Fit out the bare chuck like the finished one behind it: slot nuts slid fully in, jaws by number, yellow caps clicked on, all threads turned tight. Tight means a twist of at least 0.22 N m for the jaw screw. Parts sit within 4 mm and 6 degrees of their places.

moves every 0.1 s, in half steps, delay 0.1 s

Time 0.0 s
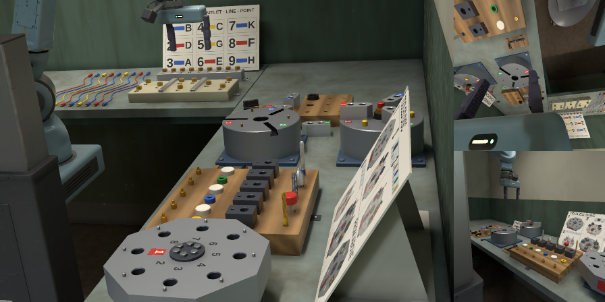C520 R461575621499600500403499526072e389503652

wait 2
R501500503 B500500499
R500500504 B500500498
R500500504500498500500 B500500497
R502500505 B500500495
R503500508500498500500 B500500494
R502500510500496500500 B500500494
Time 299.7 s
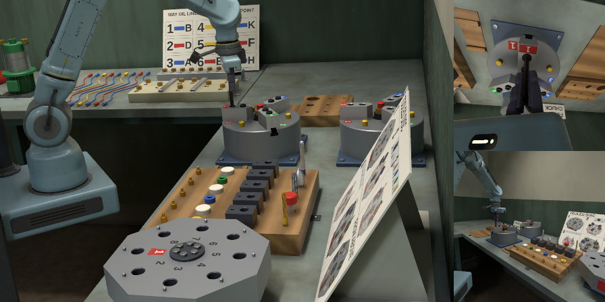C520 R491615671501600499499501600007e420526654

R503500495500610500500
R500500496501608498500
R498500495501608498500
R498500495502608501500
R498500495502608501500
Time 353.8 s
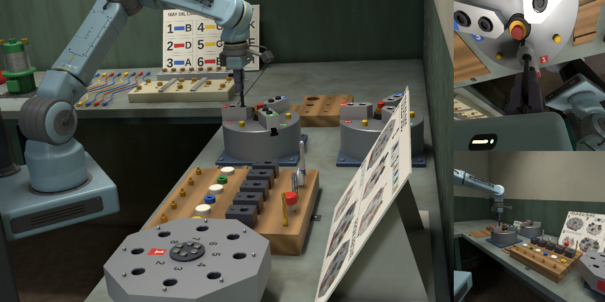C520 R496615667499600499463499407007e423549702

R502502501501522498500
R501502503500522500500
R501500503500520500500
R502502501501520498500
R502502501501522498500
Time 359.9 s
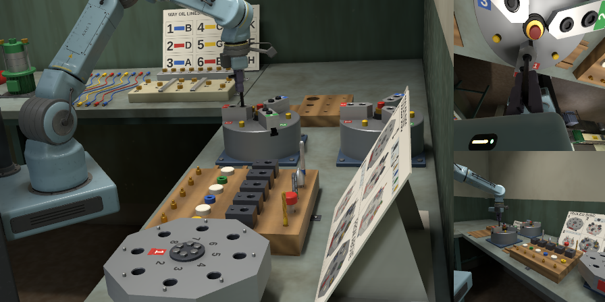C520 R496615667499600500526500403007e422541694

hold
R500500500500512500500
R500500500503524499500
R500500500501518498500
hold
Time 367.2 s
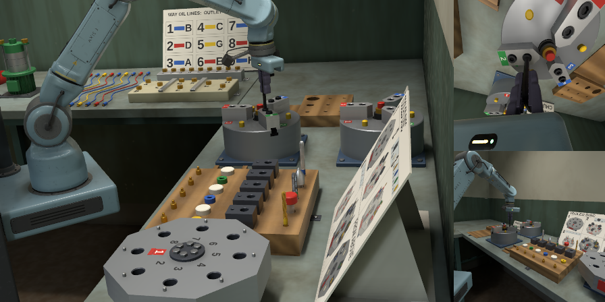C520 R513614655500600500479500598007e435536658

R502502496499610502500
R500502496502610501500e503510535
R500502496502610501500
R500502496500610500500
R497502496500610500500
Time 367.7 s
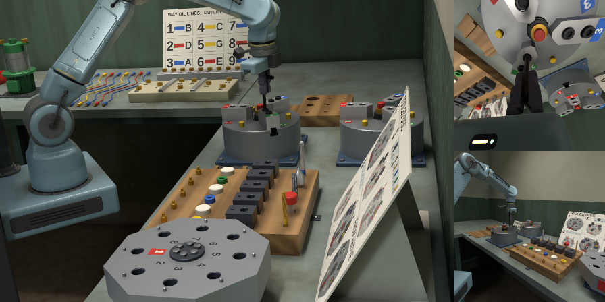C520 R513614654500600500567500574007e436538666

R497500496502610501500
R496500498502610501500
R495500497502608501500
R494502499502612501500
R496502500502610501500
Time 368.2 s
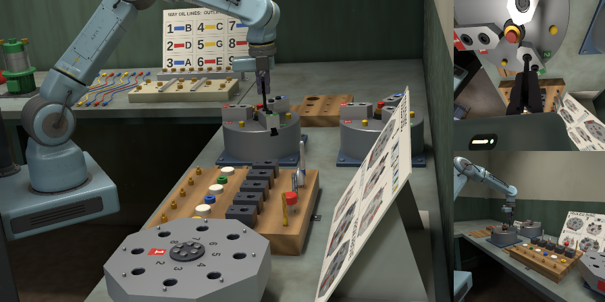C520 R512614652500600500595500470007e436543677

R495502502500610500500e504528549
R495502502500610500500
R496502504500612500500
R496502504501610498500
R497502505501608498500
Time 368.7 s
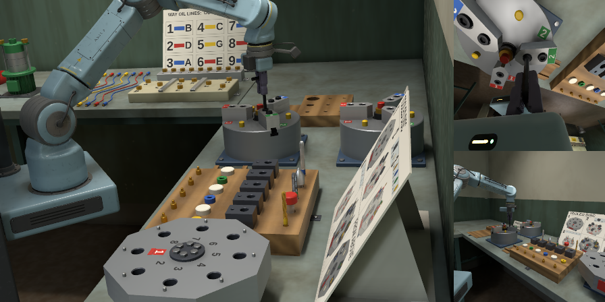C520 R511614653500600499530500405007e438550687

R497502505500608500500
R499502506500606500500
R500502504501600498500
R500502504500582500500
R501500503500558500500e513544522
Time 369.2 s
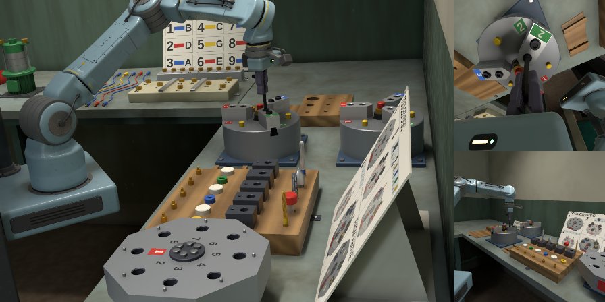C520 R510614654500600499430500429007e441564699

R501492503e511530514
R500484500500498500500e504508502
R500484500500472500500
R499492497500452500500
R499494493500430500500
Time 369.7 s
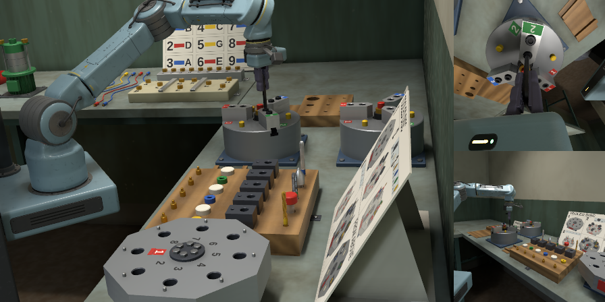C520 R511612655500600499424500435007e442566700

R499498493500410500500e484444465
R503498495500396500500
R502498496500392500500
R504500497500390500500
R504498497500390500500
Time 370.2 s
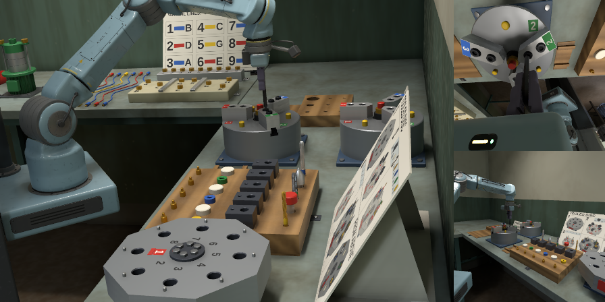C520 R511611653501600500510500400007e437550689

R506498496500390500500
R505498498500388500500
R504498500500386500500
R504498502500390500500
R504500502499390502500
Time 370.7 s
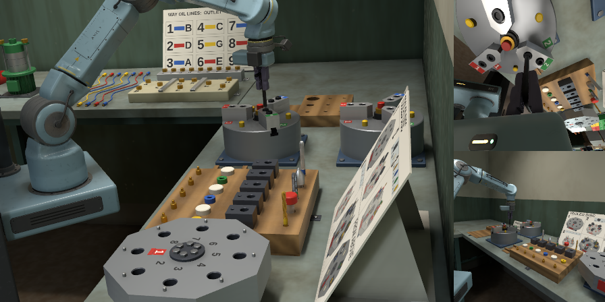C520 R512611653500600500587500451007e436543679

R504500502499388502500
R503500504500390500500
R502498505500388500500
R502498505500388500500
R502500505500390500500
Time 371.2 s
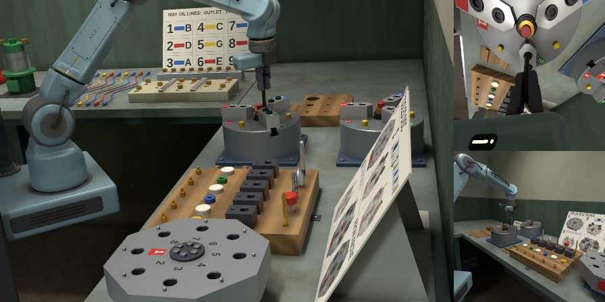C520 R513611654499600500586501551007e435538668

R498500504500392500500
R497500505498390499500
R496500504498390499500
R496498504500390500500e496492478
R496498503500390500500
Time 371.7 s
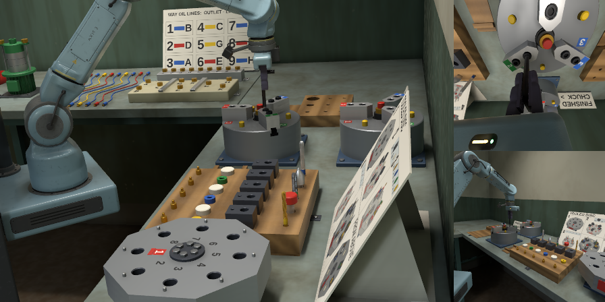C520 R512611655499600499497501600007e435536659

R496500503500388500500
R494500499500390500500
R494500499500388500500
R494500499500390500500
R496500498500392500500
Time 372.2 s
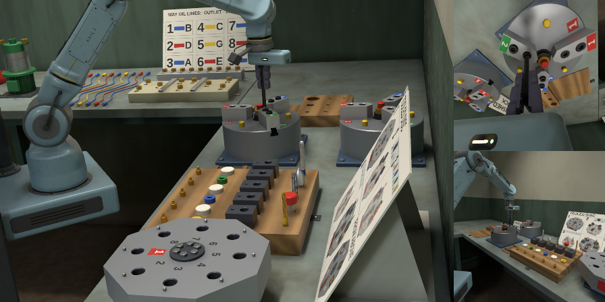C520 R511611655500600499411500546007e434534652

R497498496500392500500
R497500496500396500500
R497500496500414500500
R499500497500438500500
R499504497500462500500
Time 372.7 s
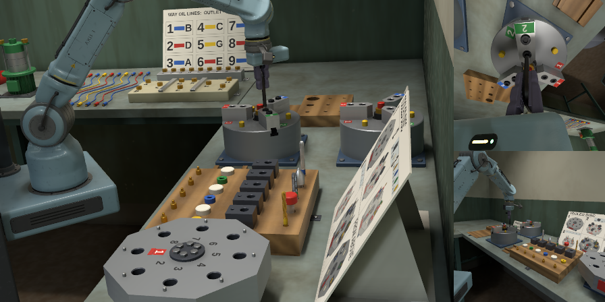C520 R510611655500600499411500454007e433533645

R498508499500482500500
R500510500
R500510500
R500510500500502500500
R500510500500504500500
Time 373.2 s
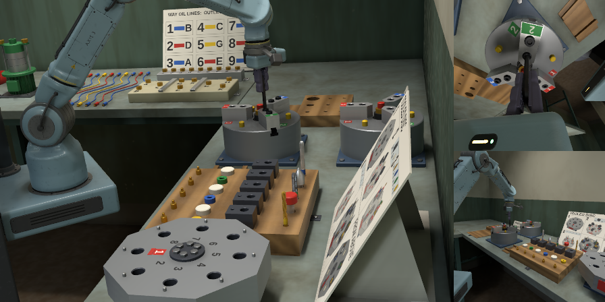C520 R510613654500600499421500438007e434534643

hold
hold
R502506501499502502500
R502502501
R500502500500496500500
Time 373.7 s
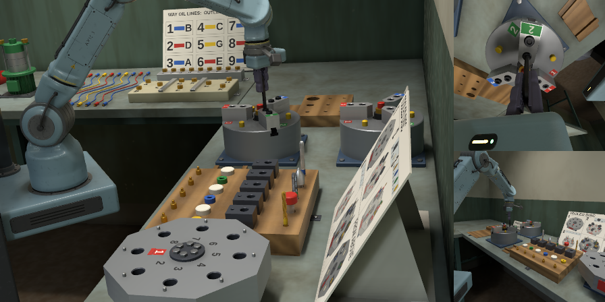C520 R510613654500600499420500440007e434534644

R500502500501492498500
R500502500500498500500
R498500499500504500500
R498498499500510500500
R501498498500512500500
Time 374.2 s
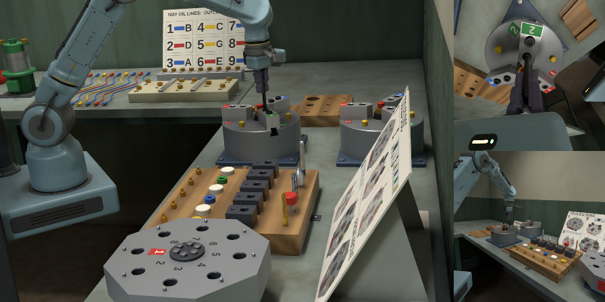C520 R510613654501600499421500438007e434534643

hold
R503500499
R502500501500494500500
R501500503500488500500
R499500502500490500500
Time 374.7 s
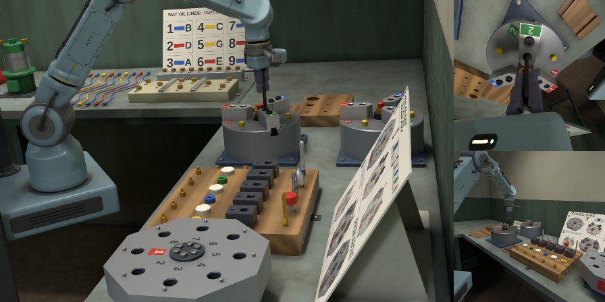C520 R510613654500600499419500441007e434534643

R497500501
R497500501500502500500
R497500501500508500500
R499500497502510501500
R500500496502510501500
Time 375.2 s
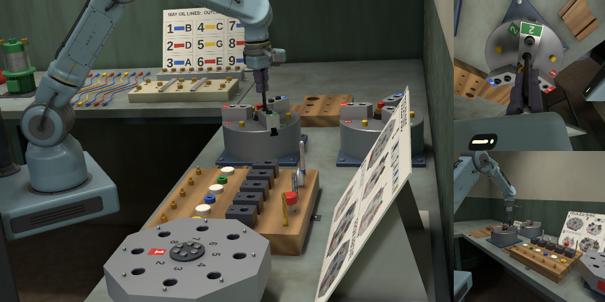C520 R510613654501600499420500440007e434533643

R501502498500502500500
R502504501498494499500
R501504503499494502500
hold
R500500500
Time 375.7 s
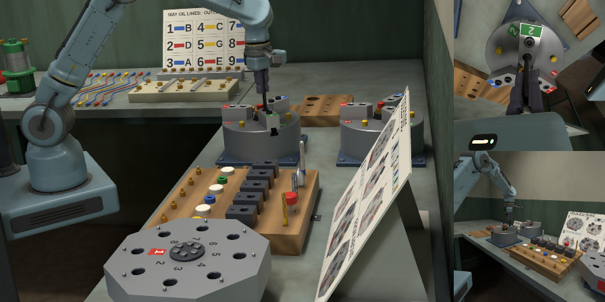C520 R510614654500600499420500441007e434534643

hold
R500500500501504498500
R500500500501522498500
R501500503500546500500
R503500504499572502500
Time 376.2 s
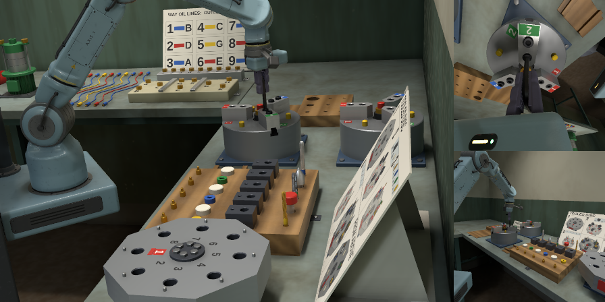C520 R510614654501600500413501451007e434534644

R503500504500594500500
R503500504498604499500
R504500502498608499500
R505500503500608500500e503506535
R504500500500610500500
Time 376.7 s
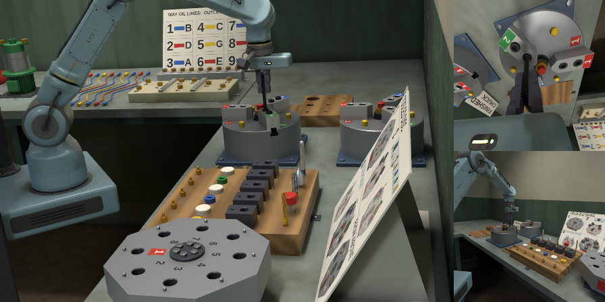C520 R511614655500600499408501539007e434534650

R504500500500614500500
R505500498500614500500
R504500497500610500500
R504502497500614500500
R502502496502616501500
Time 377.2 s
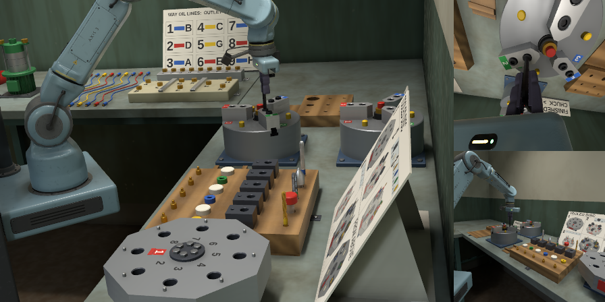C520 R513614655500600499490501599007e435536659

R502502496501614503500
R500502496501610503500e504512536
R500502496500612500500
R497502496500614500500
R497502496502614501500
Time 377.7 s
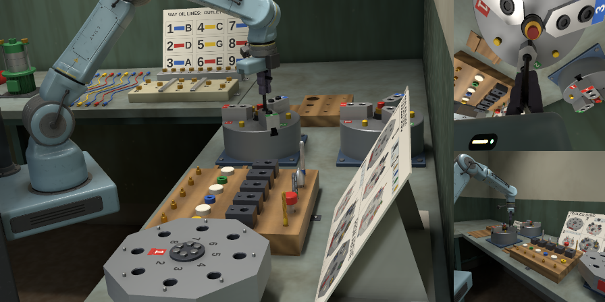C520 R513614653500600499583500556007e436539668

R497502496502612501500
R496502498502612501500
R494502499502610501500
R496500500500612500500e504526547
R495500502500614500500
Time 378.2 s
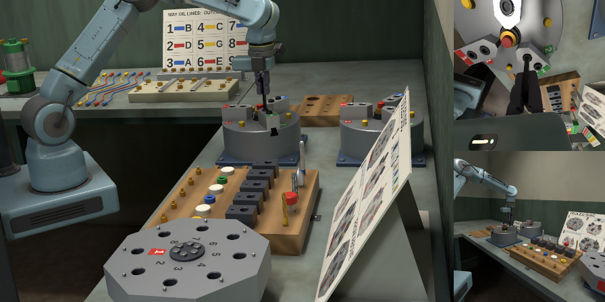C520 R512614652500600500589500454007e437543677

R495502502500614500500
R494502504503614499500
R496502504501614498500
R497502505500612500500
R497502505500614500500
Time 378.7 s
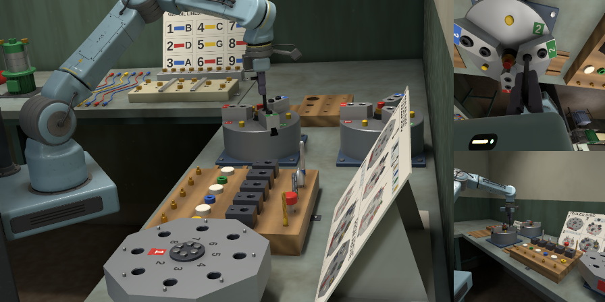C520 R511614653500600499502499400007e438552690

R499502506500610500500e514556543
R500502504500604500500
R500502504500586500500
R501500503500562500500e513542520
R499494502500530500500e510530512
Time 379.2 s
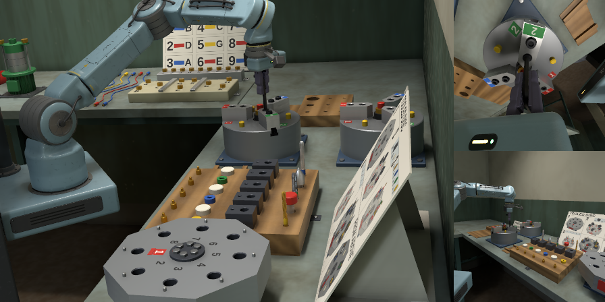C520 R510614654500600499421500439007e442566700

R500486500500502500500
R499484497500476500500
R499488497500454500500e492474489
R500496496500432500500e488464483
R500498496500412500500
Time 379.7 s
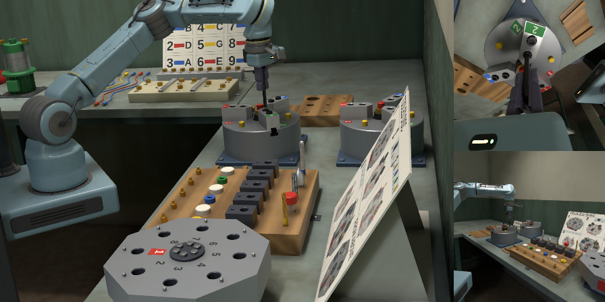C520 R510611654500600499432499427007e442566700

R501498494500398500500
R502498496500392500500
R504498497500392500500
R504498496502390501500
R504500497502388501500
